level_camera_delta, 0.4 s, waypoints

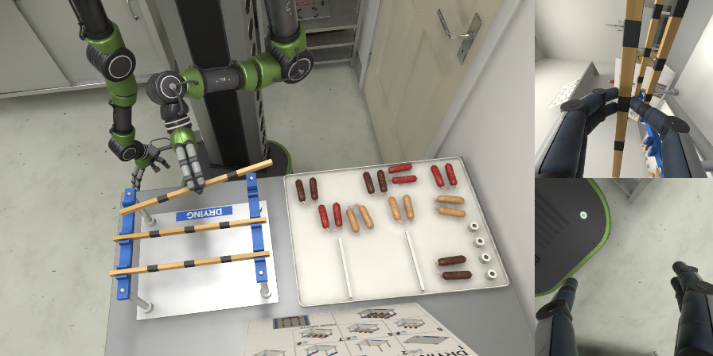R -533 1338 796, -12 99 -12, -69 -17 -70, 126, tips 0 -75 146, 12 74 147, -12 74 147. L -204 779 436, 33 10 -94, -3 99 10, 11, tips 0 14 145, 12 -14 146, -12 -14 146. Base. Camera 1820, -5 87 50, 100 6 0

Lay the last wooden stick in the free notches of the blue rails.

R500500500t500500500i500500500m500500500 L467537505488525497489t500489495i500510496m500508497 B500500500
